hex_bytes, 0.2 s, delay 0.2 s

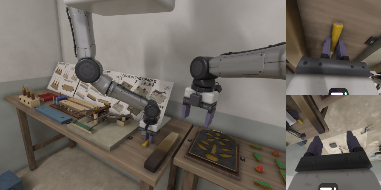R 201 226 472, 0 100 0, 72 0 -69, 70. L 57 453 659, 0 100 0, -87 0 48, 18. Base. Camera 467, 2 31 95, 100 -6 0

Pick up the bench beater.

7F77CF83A7F780B7F24158028007C7800800800FFC800800800
